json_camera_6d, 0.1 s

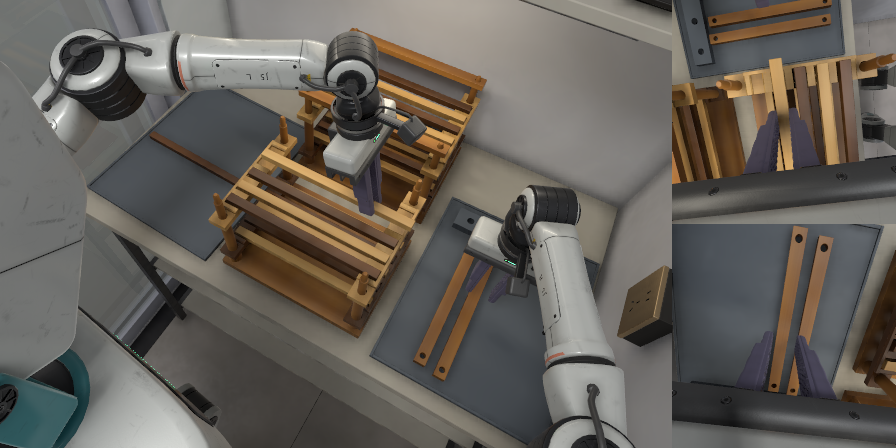R 258 113 813, -4 50 86, -88 -43 21, 31. L 56 -36 758, 14 59 80, -49 74 -46, 15. Base. Camera 846, 4 -51 -86
{"right": {"position": [0.258, 0.113, 0.813], "rotation": [-0.477, 0.749, -0.459, -0.878, -0.429, 0.212], "gripper": 0.031}, "left": {"position": [0.056, -0.036, 0.758], "rotation": [0.858, 0.329, -0.394, -0.494, 0.739, -0.457], "gripper": 0.015}, "base": [0.000, 0.000, 0.000]}

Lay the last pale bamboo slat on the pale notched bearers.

{"right": {"position": [0.258, 0.113, 0.813], "rotation": [-0.477, 0.749, -0.459, -0.878, -0.429, 0.212], "gripper": 0.031}, "left": {"position": [0.058, -0.034, 0.762], "rotation": [0.857, 0.327, -0.398, -0.494, 0.741, -0.455], "gripper": 0.000}, "base": [0.000, 0.000, 0.000]}
